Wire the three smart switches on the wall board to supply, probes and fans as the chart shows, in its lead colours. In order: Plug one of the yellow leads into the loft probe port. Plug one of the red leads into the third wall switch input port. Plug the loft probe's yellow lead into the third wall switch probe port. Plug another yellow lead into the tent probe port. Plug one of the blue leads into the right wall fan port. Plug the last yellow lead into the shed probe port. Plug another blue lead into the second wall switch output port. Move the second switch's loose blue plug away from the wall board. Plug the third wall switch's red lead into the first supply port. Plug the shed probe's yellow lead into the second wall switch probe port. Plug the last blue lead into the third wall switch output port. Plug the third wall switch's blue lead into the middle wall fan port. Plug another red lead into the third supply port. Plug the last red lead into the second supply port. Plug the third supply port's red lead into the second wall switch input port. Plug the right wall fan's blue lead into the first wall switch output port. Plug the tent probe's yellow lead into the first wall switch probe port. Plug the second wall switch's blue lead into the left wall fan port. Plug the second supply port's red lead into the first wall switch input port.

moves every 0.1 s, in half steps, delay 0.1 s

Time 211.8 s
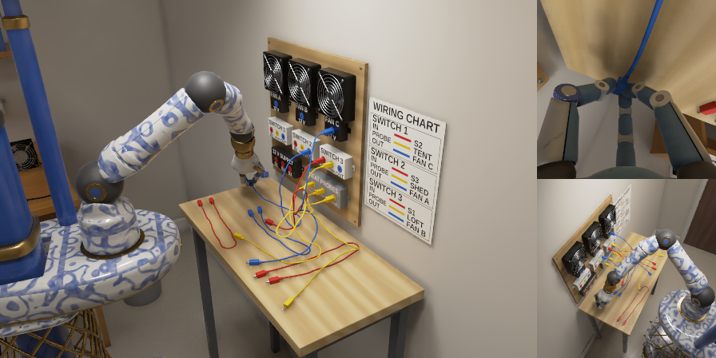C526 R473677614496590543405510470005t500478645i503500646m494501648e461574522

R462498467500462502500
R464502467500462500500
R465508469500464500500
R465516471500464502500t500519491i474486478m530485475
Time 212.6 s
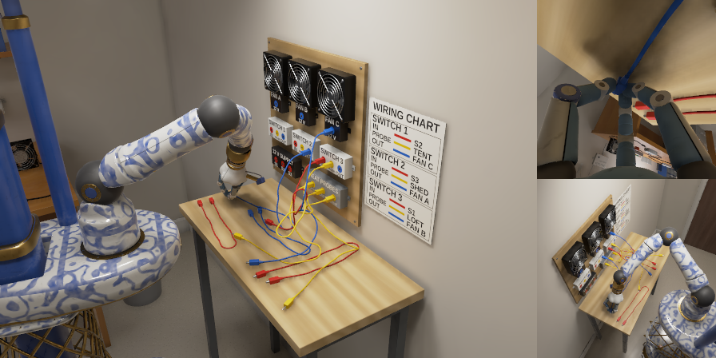C526 R460684603477590537428510432006t500478645i503501646m493502648e468585511

R498510500
hold
hold
hold
Rt500488500i504503501m500502499
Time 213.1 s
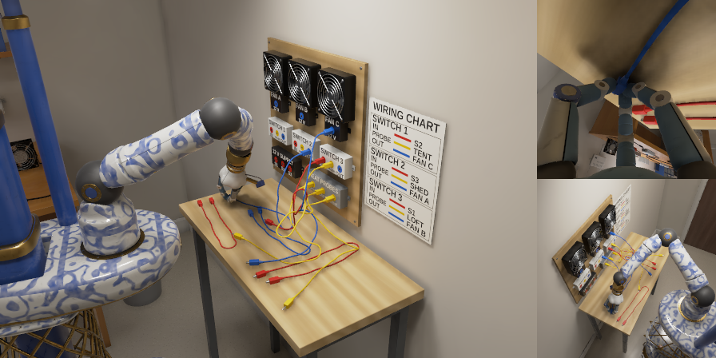C526 R459685603477590537428509431006t500478645i503501646m493502648e469586511

Rt500487499
Rt500488498
Rt500491499
Rt500498501
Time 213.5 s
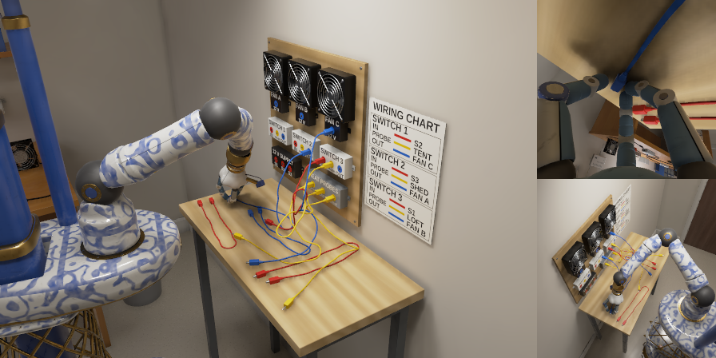C526 R459685603477590537428509431018t500464644i507503647m493504647e469585511

Rt500501502
Rt500503502
hold
hold
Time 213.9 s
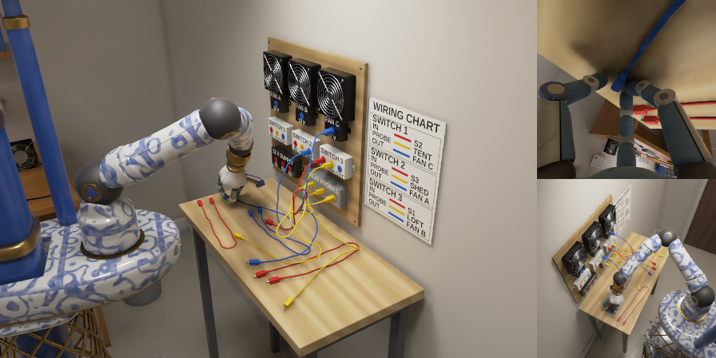C526 R460685603477590537428509431018t500466646i507503647m493504647e469585511

hold
R499482496497500507500
R499466486495504513500
R499466459496510511500
R500470433499516504500
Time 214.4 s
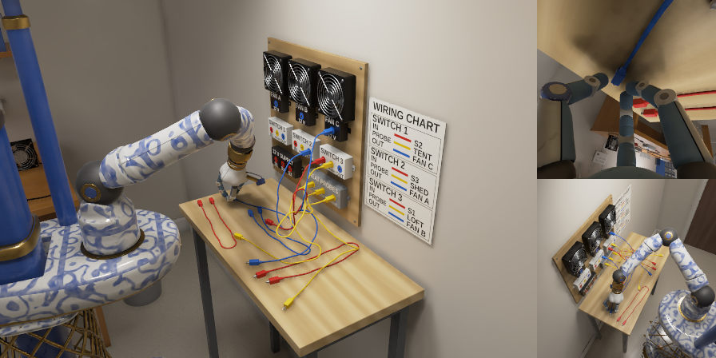C526 R459680600472589535426504433018t500466646i507503647m493504647e468584506

R504478413500520502500
R510486404500522502500
R517494400498524502500
R528498402498522500500
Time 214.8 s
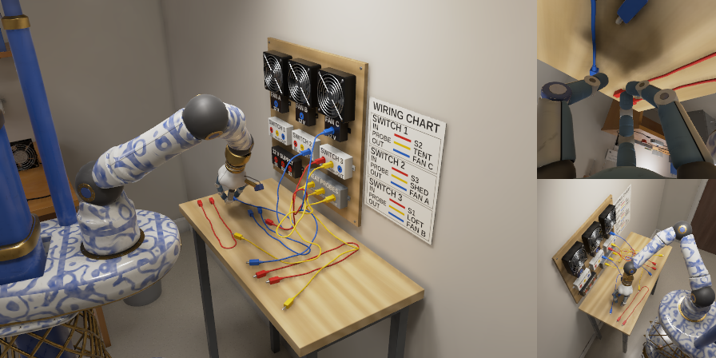C526 R461676581477589539416503445018t500466646i508503647m493504647e460576487

R544500409500522500500
R556504418500520500500
R567506440498518500500
R574506463498516500500
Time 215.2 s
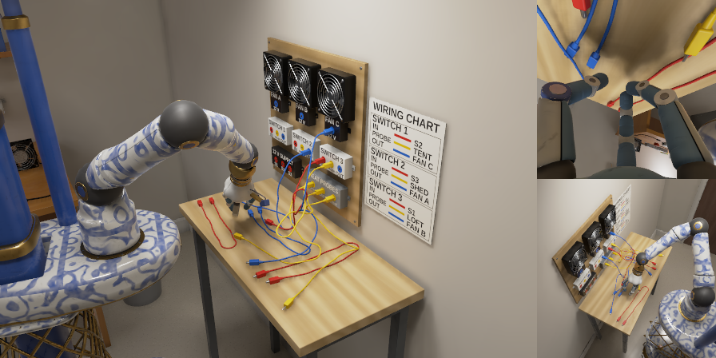C526 R472677562484589543408503460018t500466646i508503647m493504647e454577472

R570506491500512500500
R563506509500506498500
R552504513499504496500
R541502510
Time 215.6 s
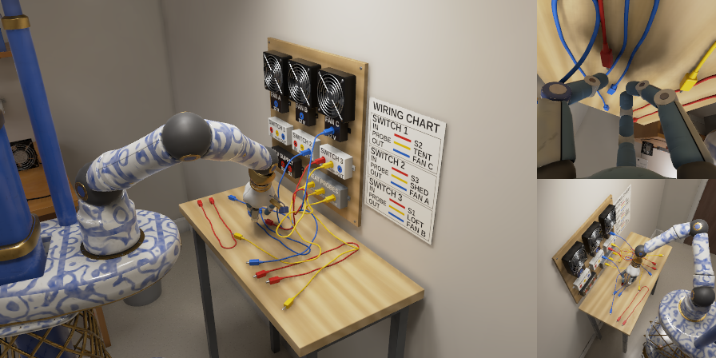C526 R487678561487589544406503467018t500466646i508503647m493504647e458582474

R522500506
R507500503
hold
hold
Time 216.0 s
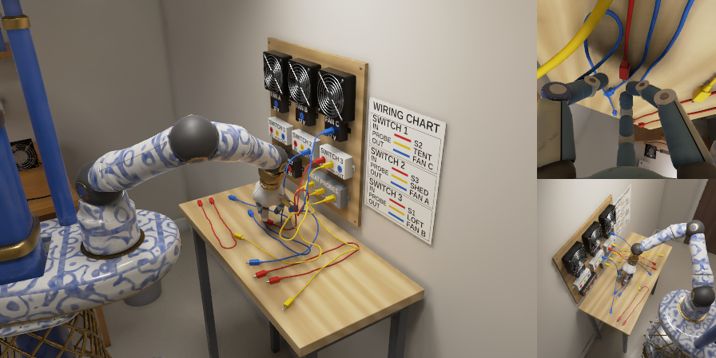C526 R491678562489589544405504468018t500466646i508503647m493504647e459583475

hold
hold
R512496489500492500500
R524498478500484500500
R525512476500480500500e515542484
